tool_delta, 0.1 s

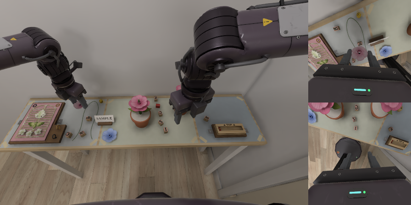R 102 398 252, 0 100 0, 92 0 40, 50. L -325 499 384, 0 100 0, 92 0 -40, 49. Base. Camera 630, 0 79 62, 100 0 0

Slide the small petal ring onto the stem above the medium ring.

R500500500500500500500 L513542474500500500499 B500500500
